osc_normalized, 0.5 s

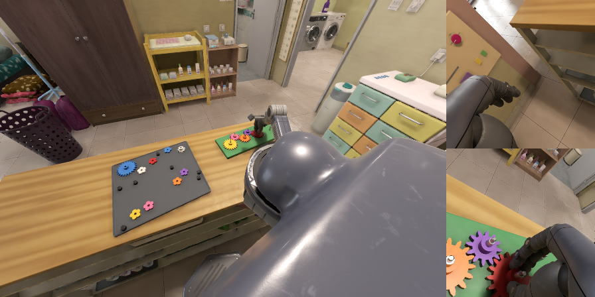R 353 -691 844, 0 0 -100, 73 -68 0, 12, tips 15 33 124, 24 61 125, 6 60 125, -10 43 56, -22 42 51. L 331 409 876, 0 0 -100, -87 -50 0, 96, tips 15 12 123, 21 -106 124, 4 -106 125, -13 -107 122, -28 -104 102. Base. Head -50 48. Camera 83 -62 1420, 43 -51 -74, -76 -65 0

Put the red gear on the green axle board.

[0.000, -0.002, 0.005, 0.000, 0.000, 0.000, 0.55, -0.003, -0.089, 0.018, 0.008, 0.059, 0.009, 0.001, 0.077, 0.023, 0.000, 0.000, 0.000, 0.000, 0.000, 0.000, 0.000, 0.000, 0.000, 0.000, 0.000, 0.000, -1.00, 0.000, 0.000, 0.000, 0.000, 0.000, 0.000, 0.000, 0.000, 0.000, 0.000, 0.000, 0.000, 0.000, 0.000, 0.000, 0.000, 0.000, 0.000, 0.000, 0.000]
